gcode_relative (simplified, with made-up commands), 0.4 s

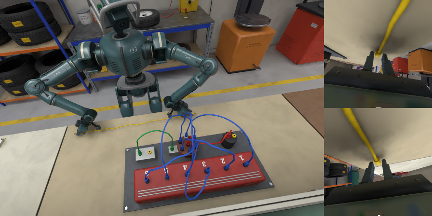R 320 -404 23, 2 -71 -70, 100 3 0, 23. L 295 370 21, -1 71 -70, -100 -3 -1, 23. Base. Camera 899 157 832, -65 2 -76, 12 99 -8

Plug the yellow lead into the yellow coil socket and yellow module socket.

T1 G91 G1 X-0.3 Y0.0 Z-5.9
T2 G91 G1 X0.8 Y-0.2 Z-5.7 A-0.1 B0.1 C0.0 S23.1
